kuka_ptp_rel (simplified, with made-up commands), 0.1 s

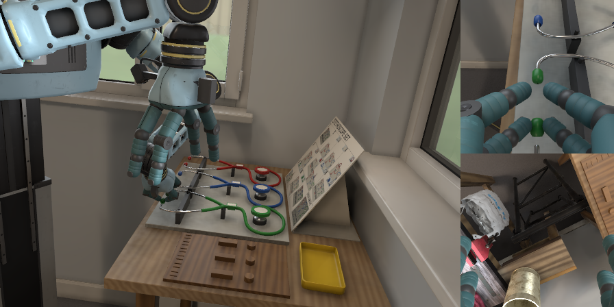R joints 81 17 -67 75 -104 107 144, 535 -69 334, 0 0 -100, 0 100 0, 112, tips 19 -66 131, 19 66 131, -19 66 131, -19 -66 131. L joints 41 46 -96 115 -127 113 108, 203 283 62, -33 63 -71, 88 47 0, 9, tips 18 13 131, 19 -13 131, -19 -13 131, -19 13 131. Torso joints 845. Base. Camera 868 -474 522, -49 81 -31, 83 54 9

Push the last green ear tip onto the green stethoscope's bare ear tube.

L: PTP_REL {A1 0.19, A2 0.35, A3 0.10, A4 0.24, A5 0.10, A6 0.07, A7 -0.22}
